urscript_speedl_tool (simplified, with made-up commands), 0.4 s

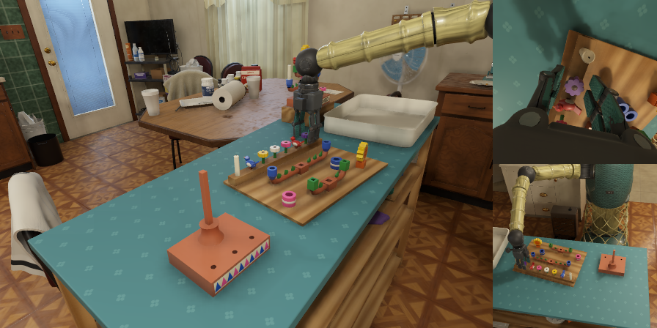R 186 368 972, 0 100 0, 68 0 -73, 47. Camera 436, -2 44 90, 100 5 0

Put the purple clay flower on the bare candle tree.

speedl(in_tool([-0.001, 0.000, 0.001, 0.00, 0.00, 0.00]), a=5)
rq_move(201)
